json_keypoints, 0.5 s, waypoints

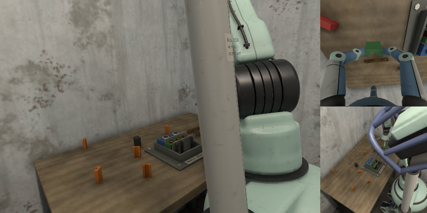R 350 -346 135, -1 2 -100, 58 81 1, 97, tips 0 -29 146, 25 15 148, -97 56 127. Base. Camera -226 421 397, 77 -59 -24, -62 -78 -6
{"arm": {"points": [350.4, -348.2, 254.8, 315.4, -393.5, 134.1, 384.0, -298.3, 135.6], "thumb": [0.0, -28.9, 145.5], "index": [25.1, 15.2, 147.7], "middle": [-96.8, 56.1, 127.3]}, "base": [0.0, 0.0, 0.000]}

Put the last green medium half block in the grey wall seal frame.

{"arm": {"points": [349.1, -151.6, 251.6, 323.2, -190.6, 129.7, 372.6, -100.5, 133.8], "thumb": [0.0, -23.8, 144.0], "index": [19.4, 7.0, 144.9], "middle": [-97.0, 55.7, 127.4]}}
